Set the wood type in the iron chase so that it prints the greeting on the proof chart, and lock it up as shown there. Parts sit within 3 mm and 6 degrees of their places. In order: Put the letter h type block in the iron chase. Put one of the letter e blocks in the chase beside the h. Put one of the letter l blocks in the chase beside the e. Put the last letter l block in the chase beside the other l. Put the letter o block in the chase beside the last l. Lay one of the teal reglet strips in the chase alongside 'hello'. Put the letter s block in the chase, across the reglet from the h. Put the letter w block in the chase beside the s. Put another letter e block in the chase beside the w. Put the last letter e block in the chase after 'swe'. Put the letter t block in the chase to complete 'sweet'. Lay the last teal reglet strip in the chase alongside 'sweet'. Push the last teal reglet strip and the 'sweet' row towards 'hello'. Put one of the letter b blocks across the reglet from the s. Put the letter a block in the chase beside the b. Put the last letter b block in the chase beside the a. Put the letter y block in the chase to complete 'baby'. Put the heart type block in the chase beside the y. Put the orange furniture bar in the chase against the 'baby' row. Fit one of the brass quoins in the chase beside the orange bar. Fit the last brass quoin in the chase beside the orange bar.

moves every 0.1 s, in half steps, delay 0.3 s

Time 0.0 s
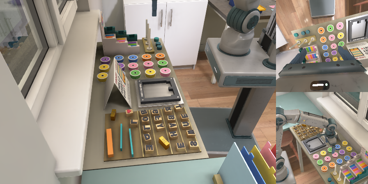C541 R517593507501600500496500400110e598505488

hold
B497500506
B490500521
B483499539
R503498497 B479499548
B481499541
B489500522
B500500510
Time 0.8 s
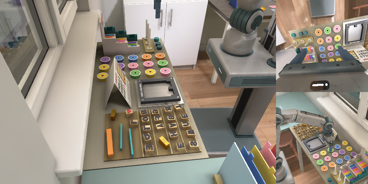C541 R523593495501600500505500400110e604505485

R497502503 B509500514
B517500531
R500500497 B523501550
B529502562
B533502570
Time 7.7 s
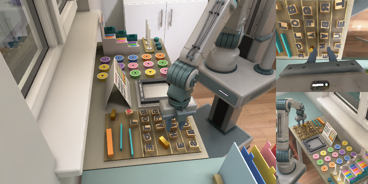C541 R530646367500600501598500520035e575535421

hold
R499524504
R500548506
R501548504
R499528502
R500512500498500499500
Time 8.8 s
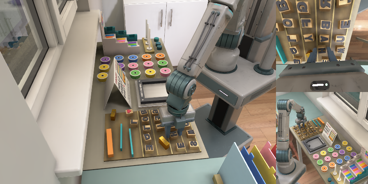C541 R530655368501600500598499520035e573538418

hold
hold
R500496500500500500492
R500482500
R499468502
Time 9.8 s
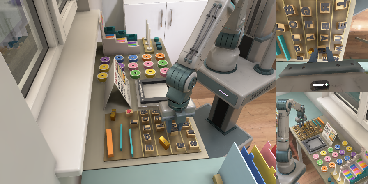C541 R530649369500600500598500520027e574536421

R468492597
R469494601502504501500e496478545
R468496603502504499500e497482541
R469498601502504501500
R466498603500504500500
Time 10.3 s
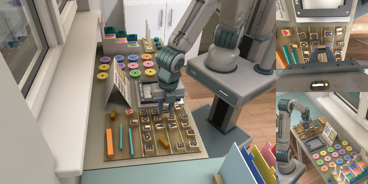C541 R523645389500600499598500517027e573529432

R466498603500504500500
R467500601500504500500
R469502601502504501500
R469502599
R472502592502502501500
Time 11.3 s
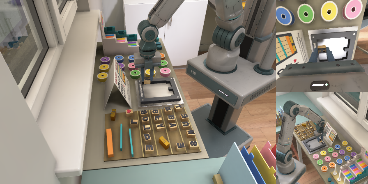C541 R507646439500600500599500511027e567524452

hold
hold
R499514498
R499530496
R499536498
R500528500e482512484
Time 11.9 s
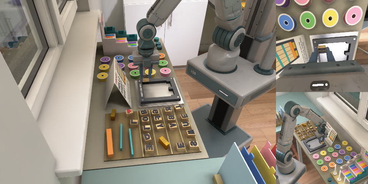C541 R506646442500600500599500511027e566524453

R501518502
R499512502
hold
hold
hold
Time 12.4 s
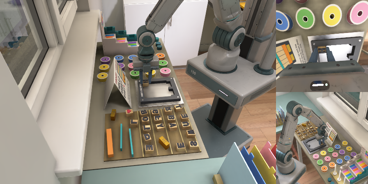C541 R506653442500600500599500510027e561527450

R499500502500500500510
R499498502500500500504
hold
hold
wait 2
R501496498
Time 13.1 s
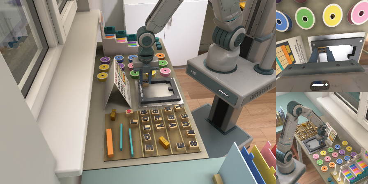C541 R506653442500600499599500510031e560527450

R500490500
R502482494
R501474484
R500474463
R501482440500502500500
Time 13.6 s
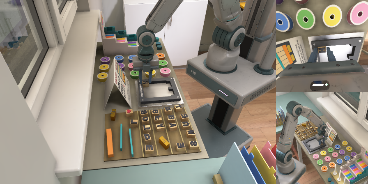C541 R506652442500600500599500510031e562526451

R502492420500502500504
R500496404500502500500
R501498396500502500500
R501498394500504500500
R503498395
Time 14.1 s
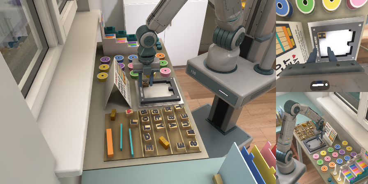C541 R506647425500600500600500509035e565526445

R503498395500502500500
R502500392500502500500e501528444
R501502394498504499500e502532442
R501502394
R501502394
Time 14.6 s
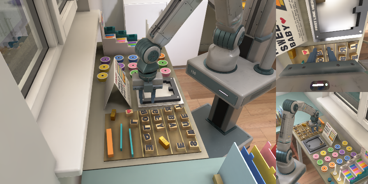C541 R507647400500600501600499507035e565531435

R503504395500502500500
R503506395
R503504401499502502500
R503504411499502502500
R501504432
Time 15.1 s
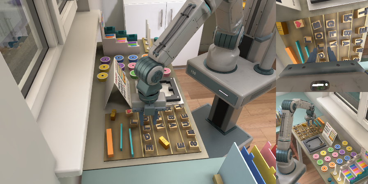C541 R508648370501600501600499504035e564543417

R501506454498502499500
R499504475
hold
hold
hold
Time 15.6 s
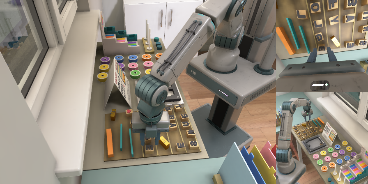C541 R508649354501600500600499502035e563552409

hold
hold
R500514500
R498526499
R498530499
R500522500
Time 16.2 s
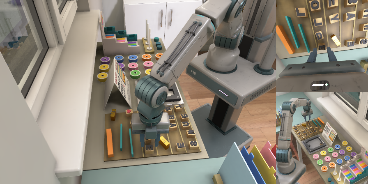C541 R508650353500600500600500502035e563552409

R500514500
hold
R500502500
R502500501500500500485
hold
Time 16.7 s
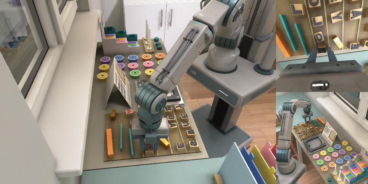C541 R508655353501600500600499502035e562554408

R500498500
hold
R499496502500500500492
R499482502
R499468502
R499460510
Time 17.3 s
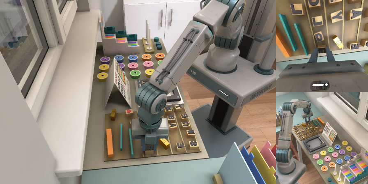C541 R508655353501600500600499502027e562554408

R499464525
R500474552e511464528
R499484575501498498500e512458537
R498490595
R496492607500496500500
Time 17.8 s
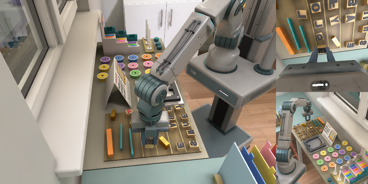C541 R508647357500600500600500503027e564548413

R499494614
R501496613502496501500
R499498612
R499498612
R499498614500498500500
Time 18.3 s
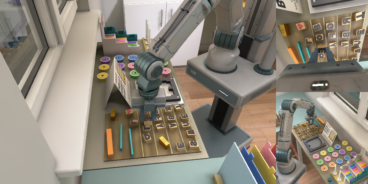C541 R507645383501600499600499505027e565535427

R499498614500496500500
R499500612501496498500
R500502610502496499500
R500504602e504484537
R500504587500498500500e504488530
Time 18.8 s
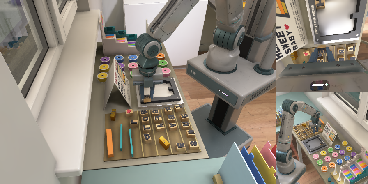C541 R507645413500600499600500508027e566527442

R499502560
R499502539
R499502516
hold
R500500500
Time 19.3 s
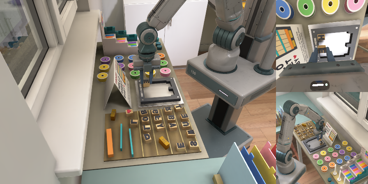C541 R507645433501600499599499510027e566525449

R500500500
R500502500
R500516500
R499530502500498500500
R499534502
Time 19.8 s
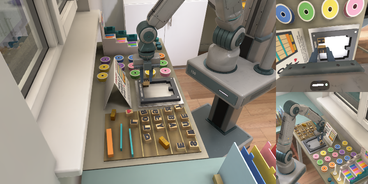C541 R507646436501600500599499510027e566524450

R499530502
R501520502
R501512504
hold
hold
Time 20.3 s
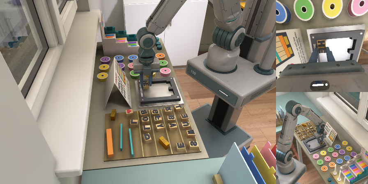C541 R507653436501600500599499511027e561527448

R499500502
hold
R499500502502500501510
R499498502502500501504
hold
R500492500
R501486498
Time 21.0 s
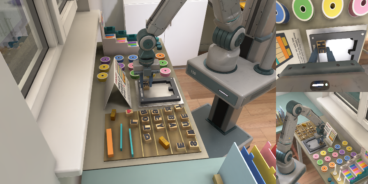C541 R507654436501600500599499511037e561527448

R497476489
R495472476500502500500
R488478453500504500500
R482486432500506500504
R479494413500506500500
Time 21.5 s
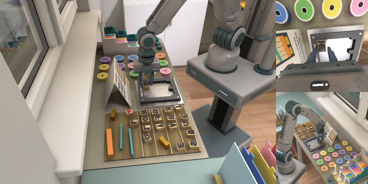C541 R506650435501600500599499511031e564526448

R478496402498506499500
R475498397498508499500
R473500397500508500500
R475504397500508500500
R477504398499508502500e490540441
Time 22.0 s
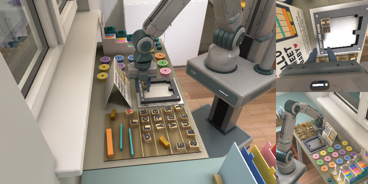C541 R502647415501600500600499505035e562531438

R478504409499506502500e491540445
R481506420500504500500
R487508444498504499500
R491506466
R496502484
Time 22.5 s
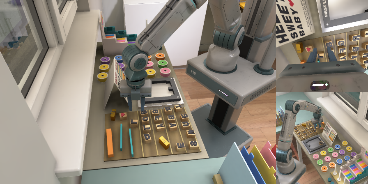C541 R495648389501600501600499499035e558542424

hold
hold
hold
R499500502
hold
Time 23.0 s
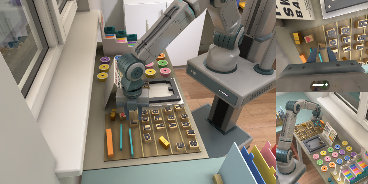C541 R494649382501600500600499497035e557544421

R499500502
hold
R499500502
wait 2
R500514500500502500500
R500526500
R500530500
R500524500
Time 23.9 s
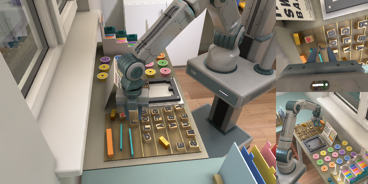C541 R494649383501600500600499497035e557544421

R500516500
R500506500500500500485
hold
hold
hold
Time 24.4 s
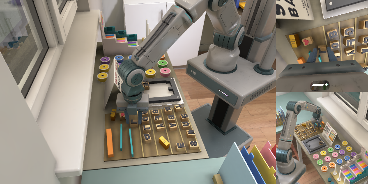C541 R494655383501600500600499496035e555547420

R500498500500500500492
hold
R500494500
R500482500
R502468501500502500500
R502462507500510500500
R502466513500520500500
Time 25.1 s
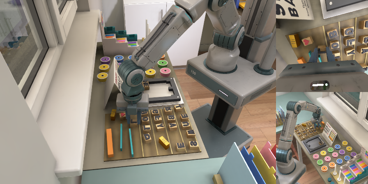C541 R494655383501600500600499496027e555546420

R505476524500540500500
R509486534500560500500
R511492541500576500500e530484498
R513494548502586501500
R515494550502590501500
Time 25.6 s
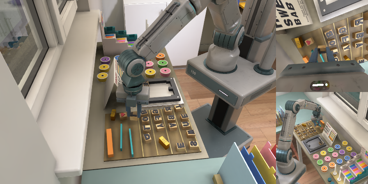C541 R495647386501600500597499475027e560541423

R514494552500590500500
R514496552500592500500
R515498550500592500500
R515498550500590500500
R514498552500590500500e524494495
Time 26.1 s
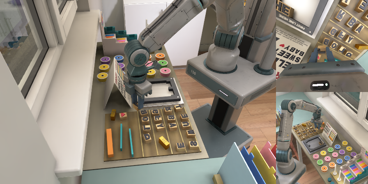C541 R498645399500600500550500414027e567537423

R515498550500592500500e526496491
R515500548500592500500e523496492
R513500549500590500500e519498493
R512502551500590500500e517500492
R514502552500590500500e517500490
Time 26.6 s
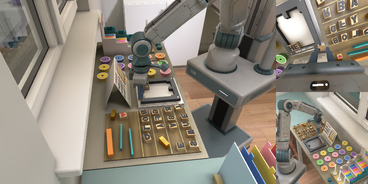C541 R502645412501600500469501405027e573535422

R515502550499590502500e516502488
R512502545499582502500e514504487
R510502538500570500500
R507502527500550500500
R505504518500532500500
